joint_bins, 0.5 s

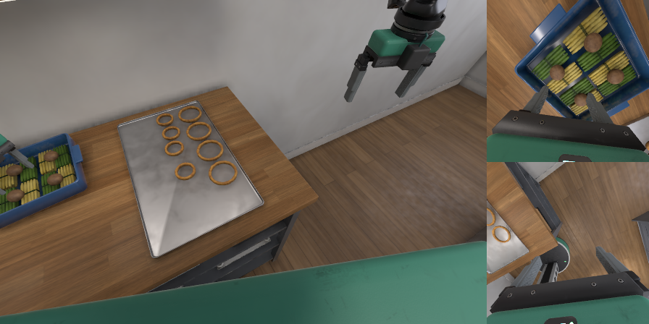R joints -21 132 24 114 125 -73 35, 488 -350 297, 0 0 -100, 0 -100 0, 110. L joints 87 78 -94 95 89 -82 82, 530 554 93, 0 0 -100, 91 -41 0, 77. Torso joints 659. Base. Camera 127 -9 582, 60 -9 -80, -14 -99 0

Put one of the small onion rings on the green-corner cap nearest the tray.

129 128 128 129 128 128 128 255 136 86 121 128 129 127 170 179 128 128 128 128
